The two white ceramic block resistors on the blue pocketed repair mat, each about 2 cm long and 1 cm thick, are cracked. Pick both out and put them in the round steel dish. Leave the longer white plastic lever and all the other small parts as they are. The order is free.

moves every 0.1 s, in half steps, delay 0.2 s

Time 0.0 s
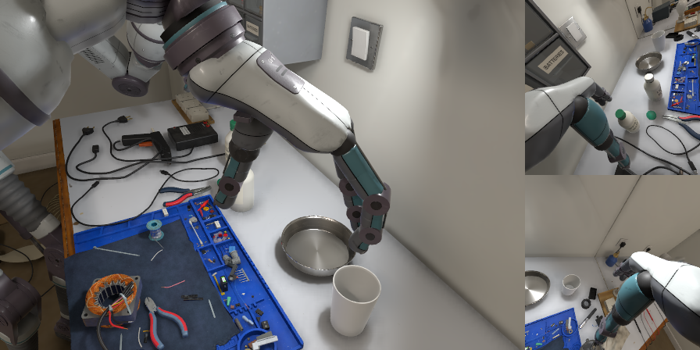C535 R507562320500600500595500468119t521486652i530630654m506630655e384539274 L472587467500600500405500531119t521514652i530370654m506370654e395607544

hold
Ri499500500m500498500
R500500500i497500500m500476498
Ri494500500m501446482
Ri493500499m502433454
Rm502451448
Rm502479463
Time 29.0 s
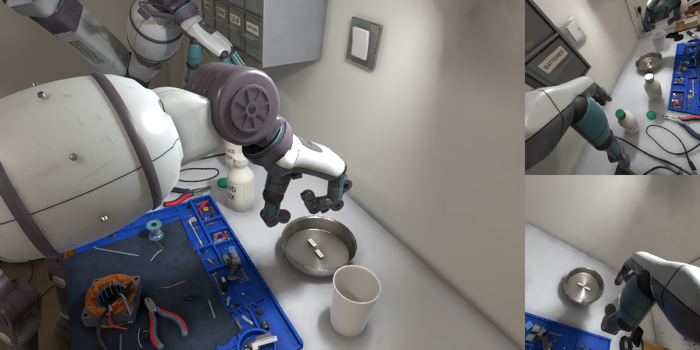C535 R517597357502600501594498534030t524523635i524593636m509554593e396552285 L472587467500600500405500531119t521514652i530370654m506370654e395607544

done
